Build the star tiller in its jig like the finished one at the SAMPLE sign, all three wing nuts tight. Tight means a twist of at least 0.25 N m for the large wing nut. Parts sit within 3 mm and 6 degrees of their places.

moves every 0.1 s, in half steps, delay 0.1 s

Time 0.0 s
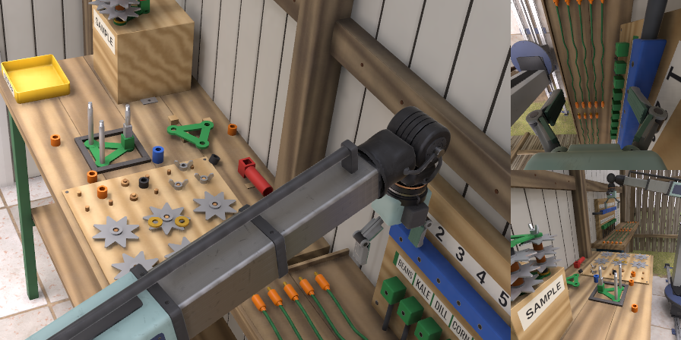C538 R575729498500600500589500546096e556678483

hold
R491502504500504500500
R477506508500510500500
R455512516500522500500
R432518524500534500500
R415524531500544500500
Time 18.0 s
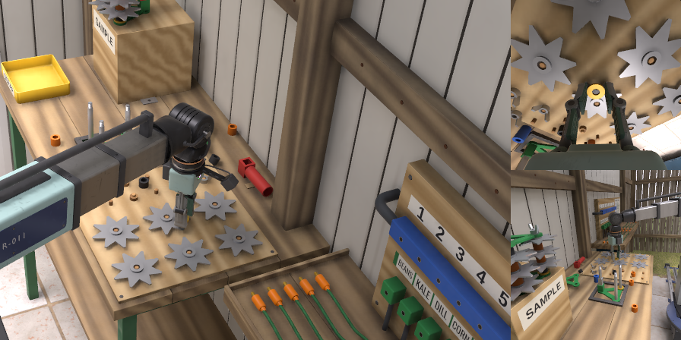C538 R491791583500600500470500404028e476732563

R455436553500492500500
R435446576500486500500
R420456595500484500500
R414458601500482500500
R413460603500482500500
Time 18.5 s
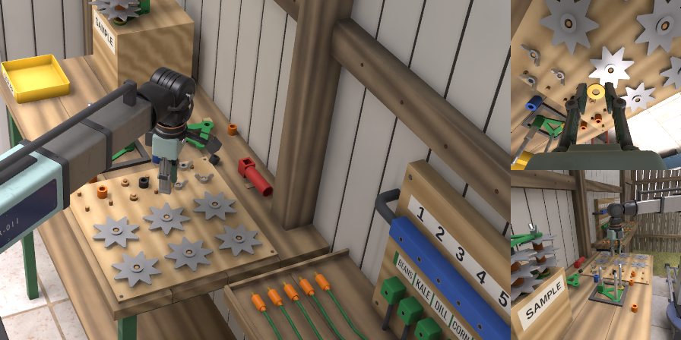C538 R480779597500600500478500402028e468722573

R413460603502482501500
R412460602502484501500
R412460602502484501500
R412460602499482502500
R413462603499482502500
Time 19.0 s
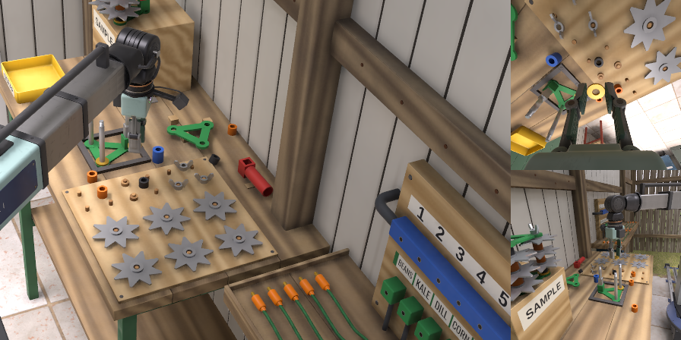C538 R461770618500600500490500400028e453715593

R413468603499482502500
R412476605502482501500
R413484603502482501500
R416492598502484501500
R431496579500488500500
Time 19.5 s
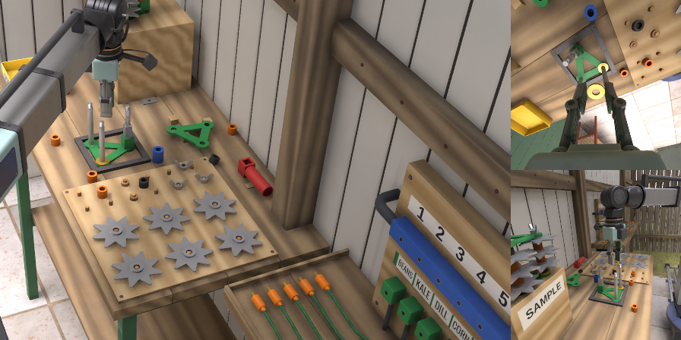C538 R443765640500600500504500400028e438709614

R450498557500490500500
R474500531
R488500514
hold
hold
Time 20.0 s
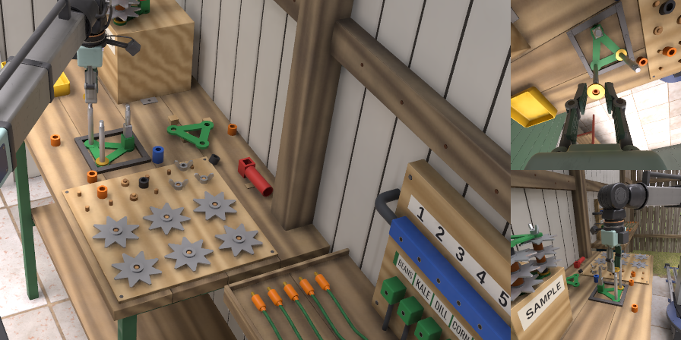C538 R434764649500600500509500400028e429709625

hold
hold
hold
R503500499
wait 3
R500510500
R500520500
R500530500
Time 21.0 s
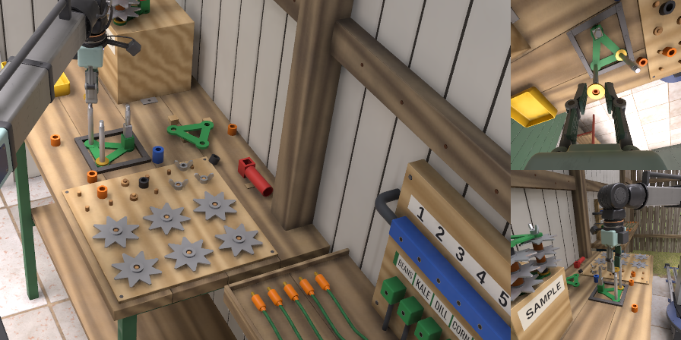C538 R435765649500600500509500400028e430709625

R500536500
R500540500
R500546500
R500558500
R500568500
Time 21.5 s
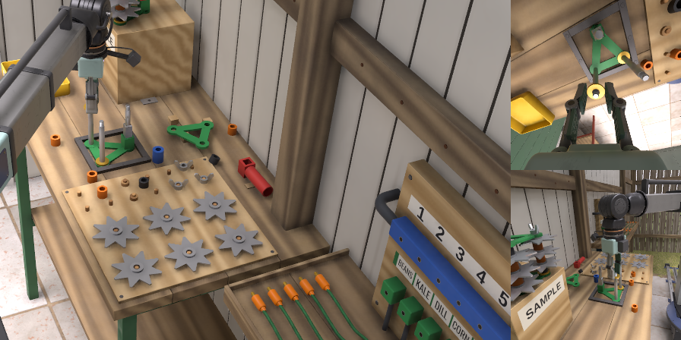C538 R435772649500600500509500400028e430716625

R500578500
R500580500
R500568500
R500550500
R500528500
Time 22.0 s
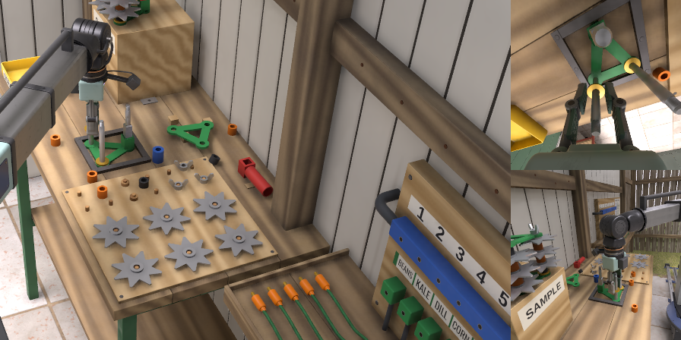C538 R435788649500600500509500400028e430729625

hold
hold
hold
R500498500499500502511
hold
hold
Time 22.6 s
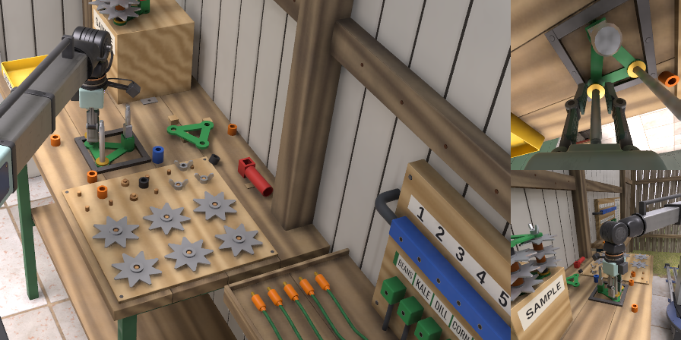C538 R435791649500600500509500400028e430732625

hold
hold
hold
R500498500
R500484500
R500462500
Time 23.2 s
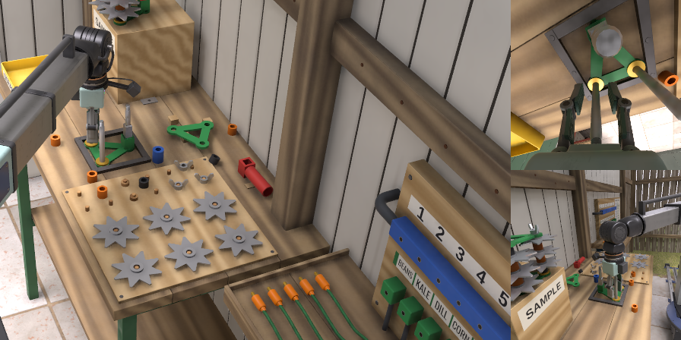C538 R435791649499600499509499400039e430732625

R500426500
R502396496500498500500
R509382487500486500500
R520386477500472500496
R535414462500452500500
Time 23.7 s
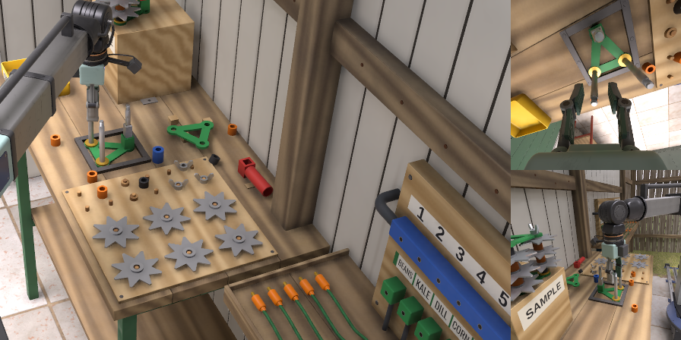C538 R435773648499600499513500401039e430718624

R546442450500436500500
R553468440500426500500
R557482438500422500500
R558498436501420498500
R557514438501420498500
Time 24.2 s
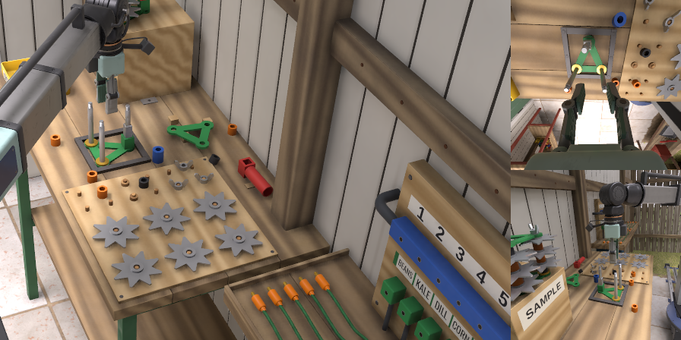C538 R445763637499600499557500418035e438707615

R557536438500420500500
R557554438500420500500
R557570438500420500500
R557576438500420500500
R556578440500422500500
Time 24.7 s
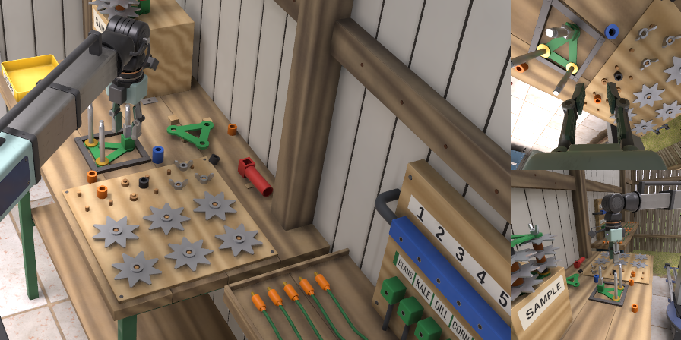C538 R458772624499600500593500463035e448714602

R554574443501428498500
R542560452501442498500
R530542466501458498500
R515524481500476500500
hold
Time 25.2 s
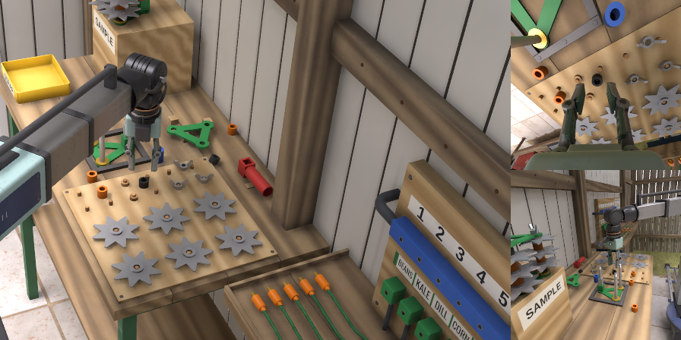C538 R467785614500600500600500506035e456726591

hold
R500500500
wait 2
R500508500
R499518502
R497534501
R497544501
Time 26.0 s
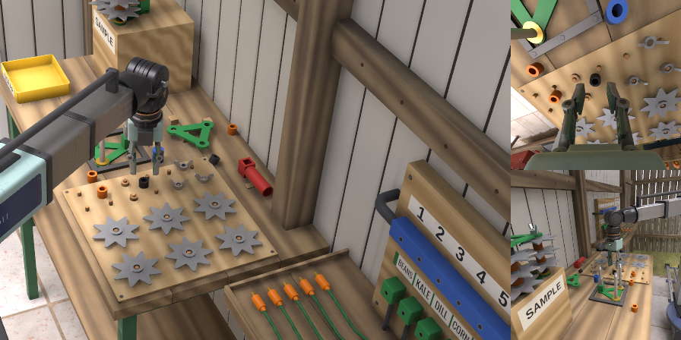C538 R468787613500600500600500508035e457728591

R498542499
R500532500
R500520500
hold
hold
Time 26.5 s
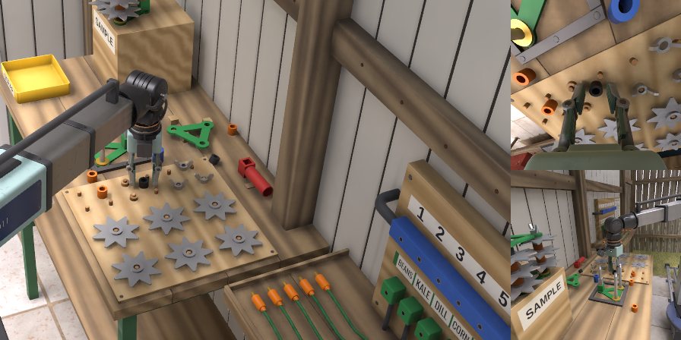C538 R467794613500600500600500508035e457735591

hold
R500500500500498500473
hold
hold
hold
hold
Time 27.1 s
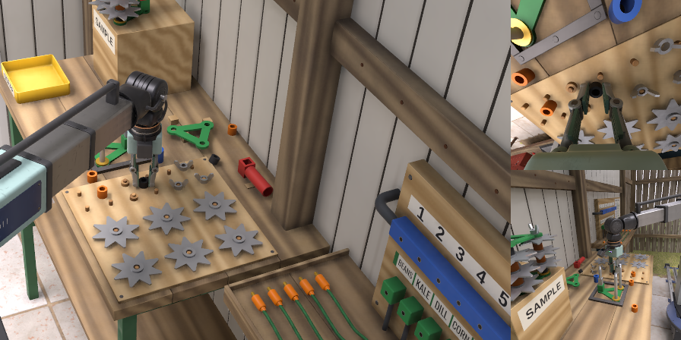C538 R467795613500600500600500509021e457735591

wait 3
R500486500
R500468500
R496436503500504500500
R491412509500508500500
R473404519500518500500
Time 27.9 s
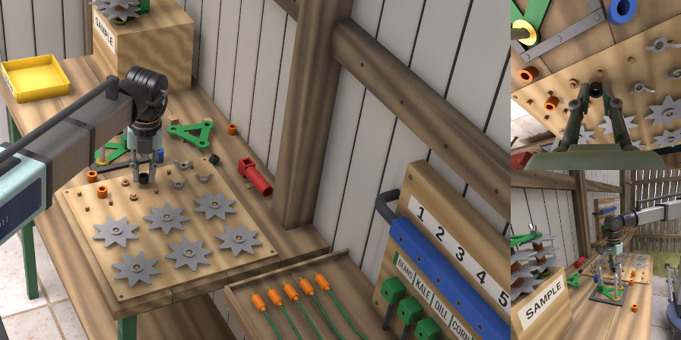C538 R467790614500600500600500509020e457731591

R458408531500528500500
R443422542500538500500
R437434548500542500500
R434442548499544502500
R434448548499544502500
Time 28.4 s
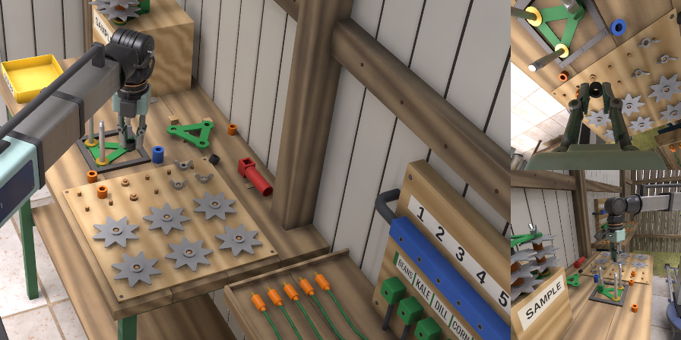C538 R459772620500600500599500489020e449715596

R434458548500544500500
R437470548500544500500
R446482539502536501500
R461492529502528501500
R477498517
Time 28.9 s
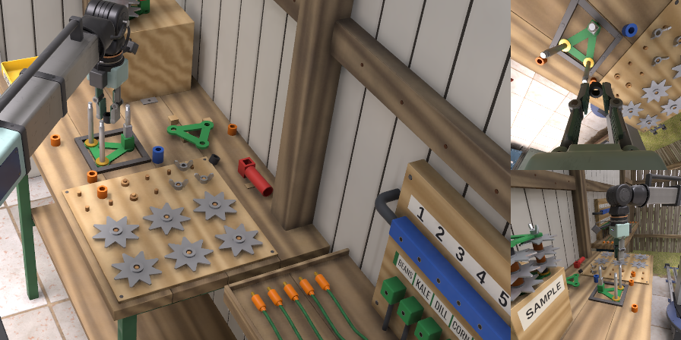C538 R445764630500600500591500458020e438708606

R489498508500508500500
hold
R500500500
hold
hold
hold
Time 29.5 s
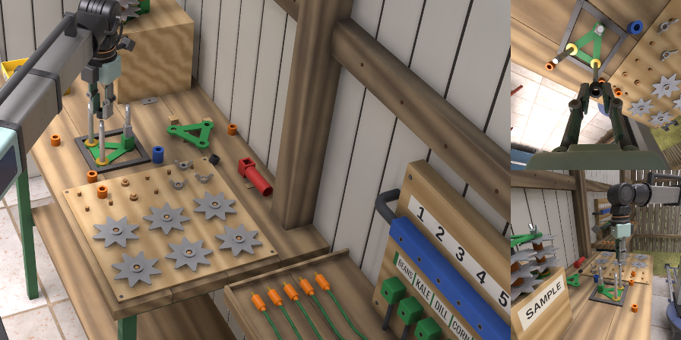C538 R442763632500600500588500452020e436708608

R500510500499500502500
R502520501
R501532503
R502538501
R500542500
R500546500
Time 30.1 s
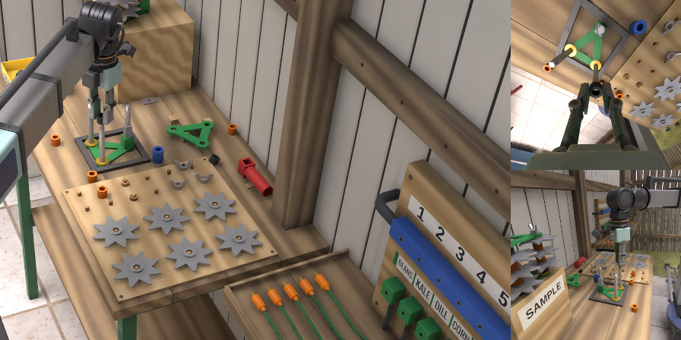C538 R442768632499600500588501452020e436712608

R500560500
R500572500
R500582500
R500582500
R500570500
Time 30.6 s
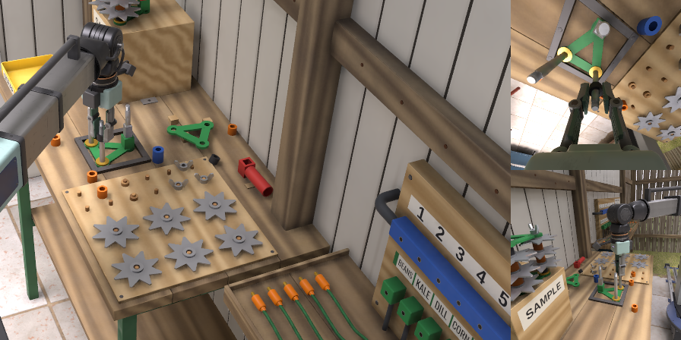C538 R442781632499600500588501452020e436723608

R500550500
R500530500
hold
hold
hold
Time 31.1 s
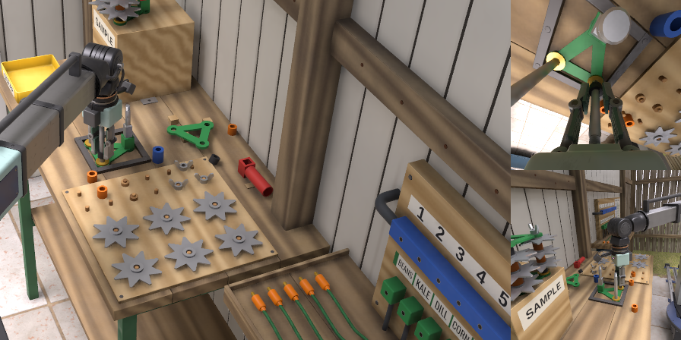C538 R442791632499600500588501452020e436732608

hold
R500500500498500499511
hold
hold
hold
hold
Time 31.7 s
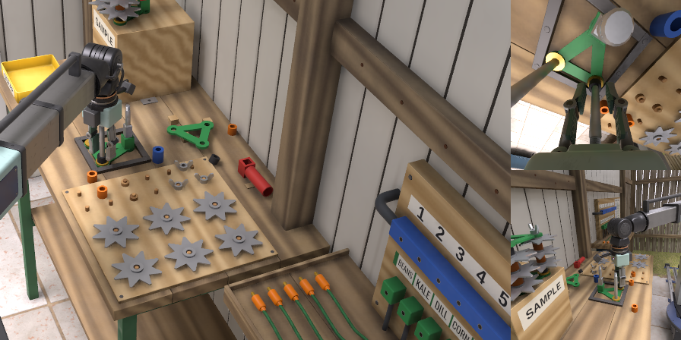C538 R442791632500600499588500452031e436732609

hold
R500490500
R500474500
R500442500
R500408500
R507386492
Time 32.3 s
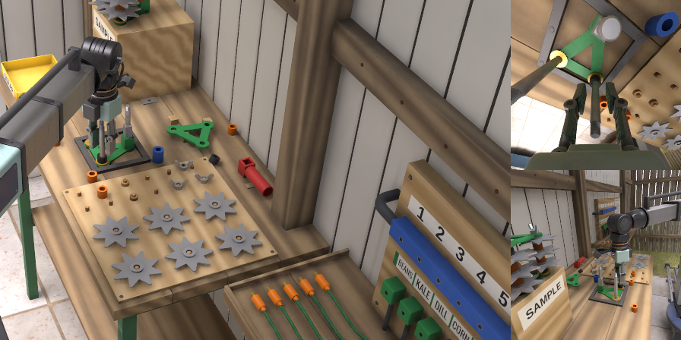C538 R442785632500600499588500452031e436729609

R517380477500502500500
R539398455500506500508
R560426428500512500500
R579456407500516500500
R590480394500518500500
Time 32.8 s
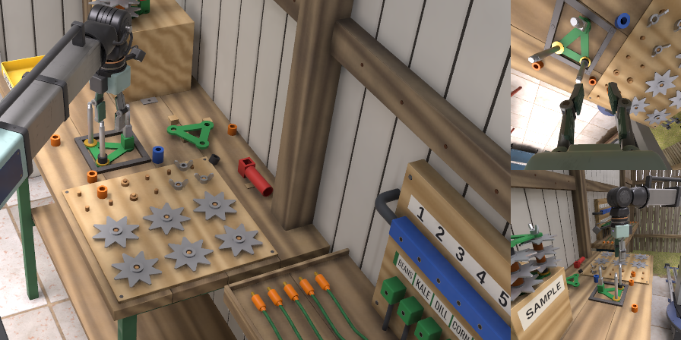C538 R449764624500600499586500448039e440710603

R590508394500518500500
R588536398500516500500
R583560404500514500500
R578578408501514498500
R573584413499514497500
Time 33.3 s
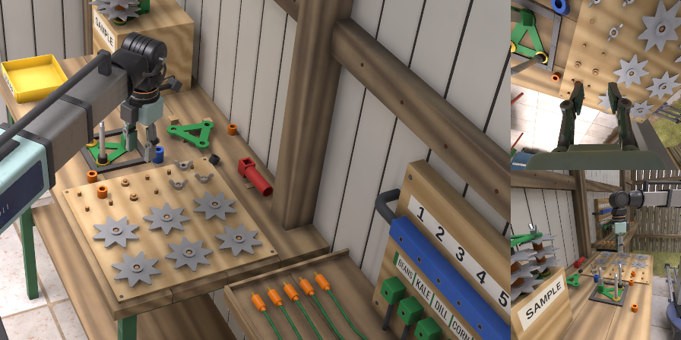C538 R468769603499600500579501438039e456712582

R572588414499514497500
R564576426498512499500
R550560443500510500500
R529538464
R514520483
